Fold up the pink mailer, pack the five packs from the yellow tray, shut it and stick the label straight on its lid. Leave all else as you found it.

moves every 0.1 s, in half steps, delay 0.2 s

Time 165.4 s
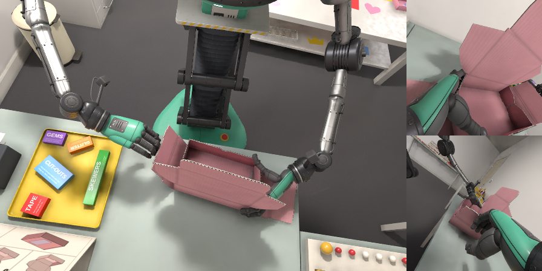C565 R481670320541590488587457475034t515522625i521572625m504571625r488572622l473574609e409603398 L550680295412538527523484596096t519537606i523373609m504370608r486372607l467384594e620633382

R542506492 Ll499500500
R532506494502500506500m500509501 Ll498501501
Rm500512501 L487512511l498502502
Rm499514502 Ll498504504
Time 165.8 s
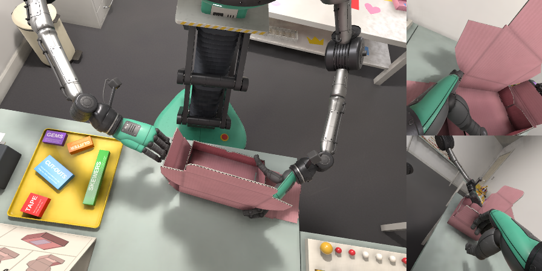C565 R487670317538592488588460474030t515522625i521572625m504563624r488572622l473574609e410604395 L552680295411538526521484596096t519537606i520372608m504370608r486373607l467383593e620633382

Rm499516502 Ll499506505
R508506500504496504500m499517502 Ll499507506
R498506502m499517501
R486504505504496504500m499515501
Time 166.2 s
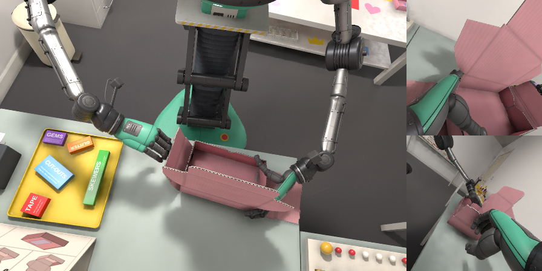C565 R487670317538592488588460473032t515522625i521572625m504567625r488572622l473574609e411604395 L552680294411538525520484597096t519537606i519372607m504370608r486373607l467383593e621633382

R476502507502498502500
R470500507500498500500m499507500
R470500507m499502500 Ll499499499
R474500505m500499500 Ll497495495
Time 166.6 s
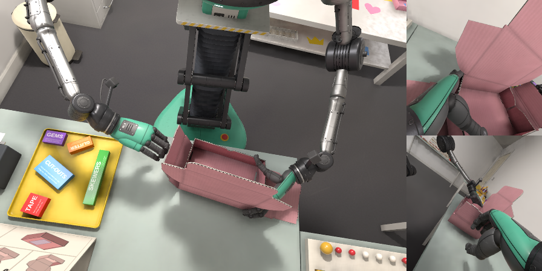C565 R484670319539592489588460475039t515522625i521572625m504580626r488572622l473574609e410604396 L551680295411538527522484596096t519537606i520375609m504370608r486373607l468386595e620633382

R486500501500500500500m500492500 Li500501500l497496496
R496500500m501491500 Li500501501l496496495
R500500500 Ll496498497
Ll496499499
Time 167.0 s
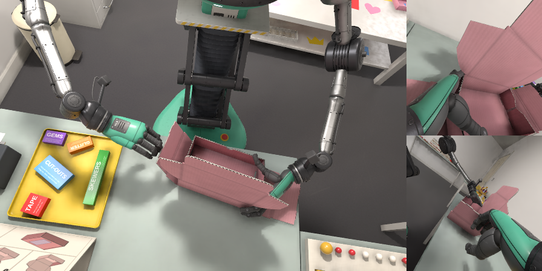C565 R480670320539591489588459475037t515522625i521572625m503577626r488572622l473574609e409603398 L550681296412538528523484596096t519537606i521376610m504370608r486373607l467383592e620633382

hold
Li500497498m500504506r500504505l501505505
Li502502504m501505508
Li503506506m501506507r499503504l501505505
Li505506506m500505506r499500502l500505505
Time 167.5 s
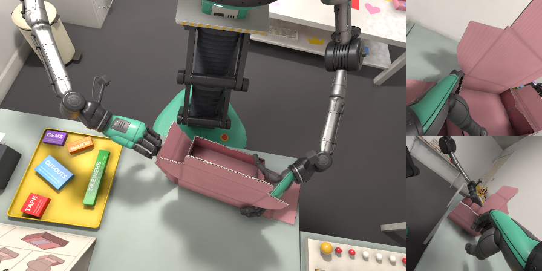C565 R480670320539591489588459475035t515522625i521572625m504572626r488572622l473574609e409603398 L550680296412538528523484596096t519537606i521374609m504370610r486373608l467383592e620633382

Li504507506m500501504r499498501l498504503
Li502504504m500499502r500496499l496500500
Li499499500m500495500r500494497l493496497
hold
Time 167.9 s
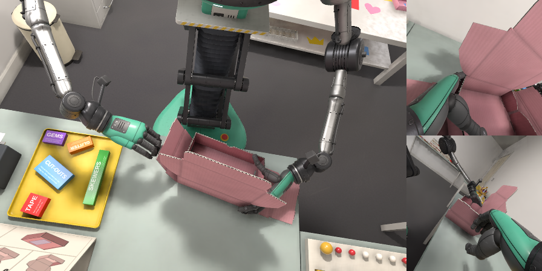C565 R480670320539591489588459475035t515522625i521572625m504572626r488572622l473574609e409603398 L550681295412538528523484596096t518537606i525376614m504376619r485375613l469388597e620633382

hold
hold
hold
hold
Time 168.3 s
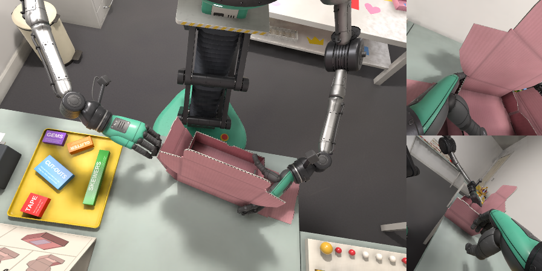C565 R480670320539591489588459475035t515522625i521572625m504572626r488572622l473574609e409603398 L550681296412538528524484596096t518537606i524374613m504371618r485369610l467386596e620633382

Li502491492m500490495r499493494l499496496
Li502492493l500495495
Rm500499500 Li502492493m500491495l500495495
Li501495495m500493496l499495495
Li500497497l497496495
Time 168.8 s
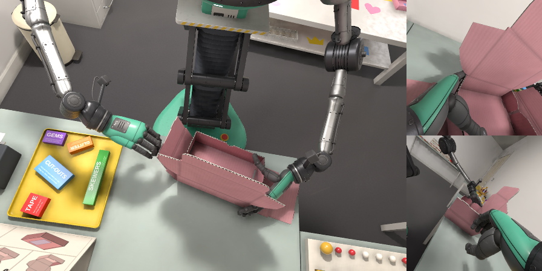C565 R480670320539591489588459475035t515522625i521572625m504572626r488572622l473574609e409603398 L550681296412538528524484596096t518537606i525367607m504363615r484363605l468385594e620633382

Li499500501l495496496
Rm500501500 Li499504505l492497496
hold
Li500506505l495501500
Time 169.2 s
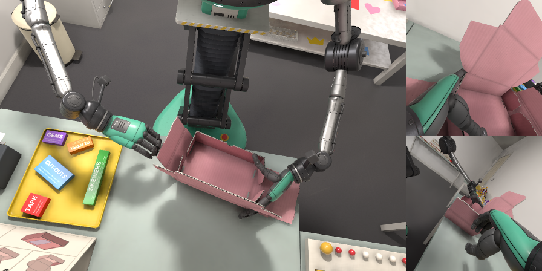C565 R480670320539591489588459475034t515522625i521572625m504571626r488572622l473574609e409603398 L550681296412538528524484596096t518537606i526362603m504356611r484362604l468382591e620633382

Li500505503
Lt492498501i501503502
Li501500500
Li500506506m500503502r500502502
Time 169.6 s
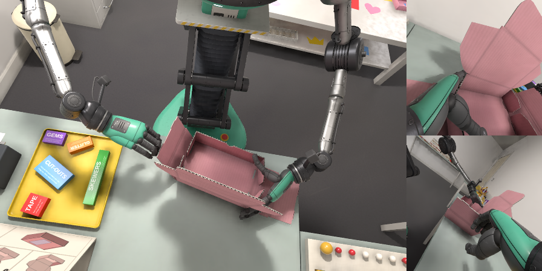C565 R480670320539591489588459475035t515522625i521572625m504572626r488572622l473574609e409603398 L550681295412538527523485596096t518537606i524367607m504356611r484362604l465382592e620633382

Li499506506
hold
Li499508506l496498498
Lt492499500i500509506
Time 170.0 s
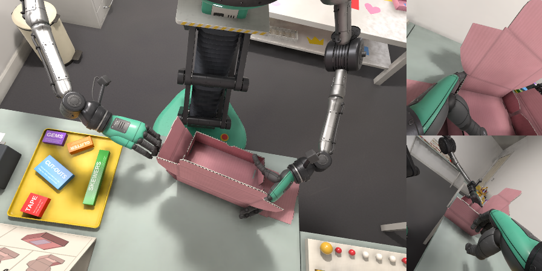C565 R480670320539591489588459475035t515522625i521572625m504572626r488572622l473574609e409603398 L550680295412538527523485596096t518537606i524368609m504359612r484364606l465383592e620633382

hold
hold
hold
hold
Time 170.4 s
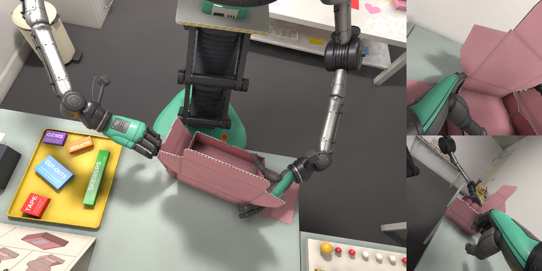C565 R480670320539591489588459475035t515522625i521572625m504572626r488572622l473574609e409603398 L550680295411538527523485596096t518537606i523375614m504359613r484364606l465381591e620633382

hold
Li502491492
Li502491493
Li502491492
Li501495495
Li500499499
Li499503503
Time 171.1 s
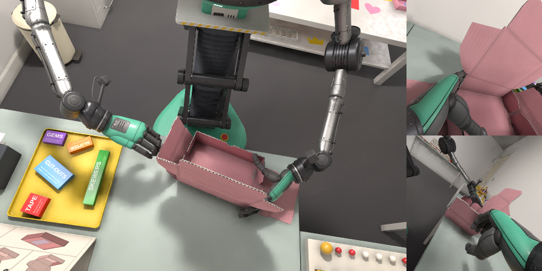C565 R480670320539591489588459475035t515522625i521572625m504572626r488572622l473574609e409603398 L550681296412538528523485596096t518537605i525366607m504359613r484364606l465380590e620633382

hold
Li499505504
Li499508506
Li499509507
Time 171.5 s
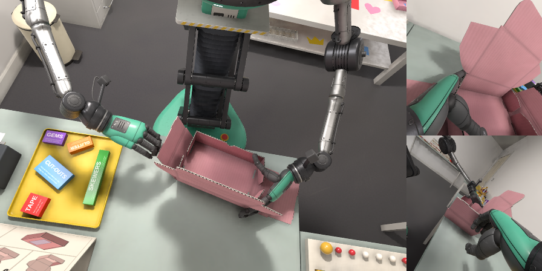C565 R480670320539591489588459475035t515522625i521572625m504572626r488572622l473574609e409603398 L550681296412538528523485596096t518537605i525366606m504359613r484364606l465380590e620633382

Li499506506
Li499507505
Li500504503
Li501501501
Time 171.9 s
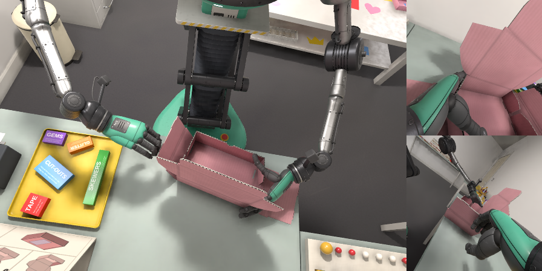C565 R480670320539591489588459475035t515522625i521572625m504572626r488572622l473574609e409603398 L550681296412538527523485596096t518537605i524371611m504359613r484364606l465381590e620633382

hold
Li501494494
Li501494494
hold
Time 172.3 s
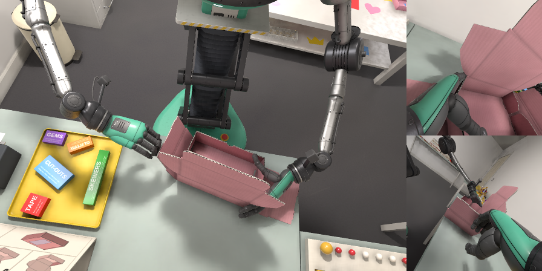C565 R480670320539591489588459475035t515522625i521572625m504572626r488572622l473574609e409603398 L550680296412538527523485596096t518537606i524370611m504359613r484364606l465381590e620633382

hold
Li500502500
Li500505504
hold
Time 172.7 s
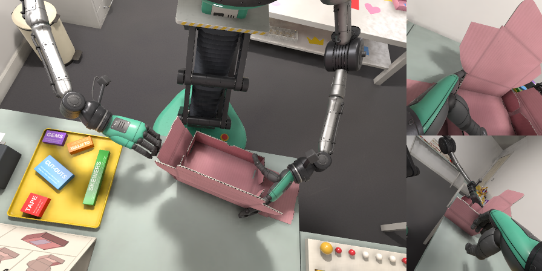C565 R480670320539591489588459475035t515522625i521572625m504572626r488572622l473574609e409603398 L550681296412538528523485596096t518537605i524364605m504359613r484364606l465380590e620633382

hold
Li500501502
Li499502502
Li499503503
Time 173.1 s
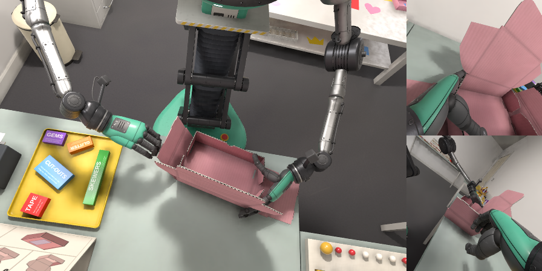C565 R480670320539591489588459475035t515522625i521572625m504572626r488572622l473574609e409603398 L550681296412538528523485596096t518537605i524367607m504359613r484364606l465380590e620633382

Li499505504
Li500505504
Li501506504
hold
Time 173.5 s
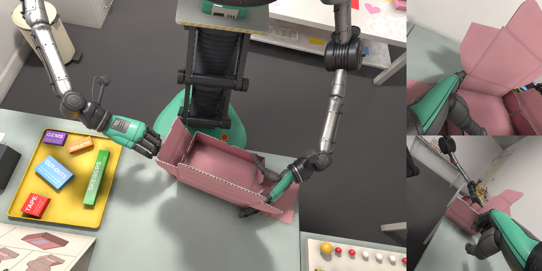C565 R480670320539591489588459475035t515522625i521572625m504572626r488572622l473574609e409603398 L550680296412538527523485596096t518537605i523367608m504359613r484364606l465381590e620633382

hold
hold
R513500513500504500500
R523500529500510498500e489482517
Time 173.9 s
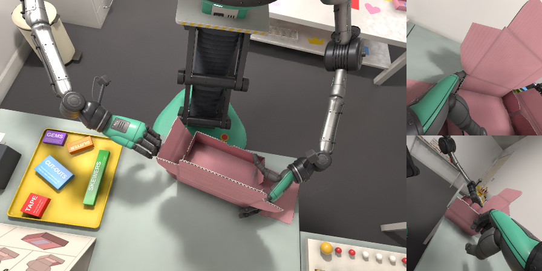C565 R480670320539591489588459475035t515522625i521572625m504572626r488572622l473574609e409603398 L550681296412538527523485596096t518537605i524371610m504359613r484364606l465381590e620633382

R532500538500514498500
R534498534500514498500
R539500520502508502500
R542502502502504504500
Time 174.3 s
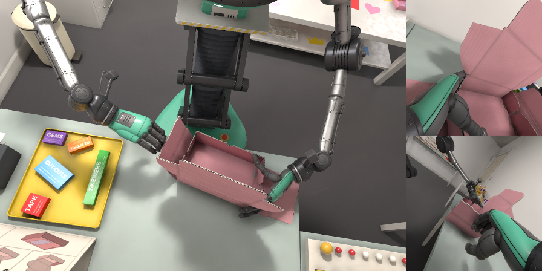C565 R484670324539591486586459470035t515522625i521572625m504572626r488572622l473574609e407600401 L550681296412538527523485596096t518537605i524371610m504359613r484364606l465381590e620633382

R541502488502502506500
R537504486502500506500m499499499
R521502489
hold
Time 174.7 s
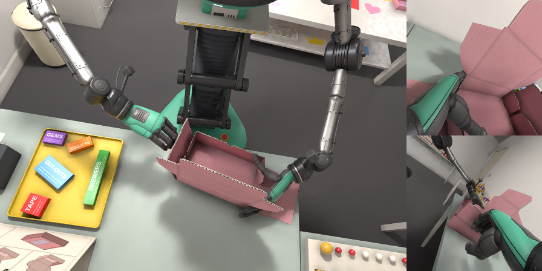C565 R492670326537592486585461466035t515522625i521572625m504572626r488572622l473574609e408600399 L550681296412538527523485596096t518537605i524371610m504359613r484364606l465381590e620633382

R500500500
hold
R502500498m501501501
R506500496498500496500
